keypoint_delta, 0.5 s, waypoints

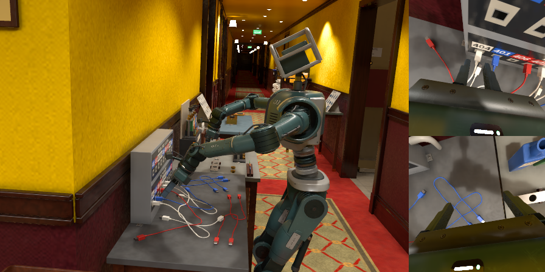R 19 487 2013, -33 94 3, 9 -1 100, 110. L -131 522 1411, -58 81 3, 6 0 100, 29. Base. Camera 645, 1 20 98, 100 -4 0

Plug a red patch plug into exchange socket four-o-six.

R500500499 L573499492493502428535502444 B500500500
